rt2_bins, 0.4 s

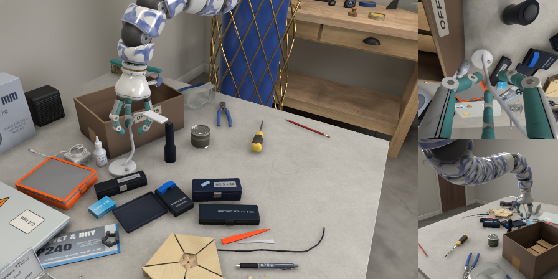R 617 -656 907, 10 -16 -98, 99 11 8, 36, tips 0 -21 147, 25 14 146, -24 14 147. Camera 1385 -672 1389, -78 25 -57, 27 96 4

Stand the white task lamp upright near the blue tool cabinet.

0 128 128 128 128 128 128 217 128 134 128 125 126 128 132 126 128
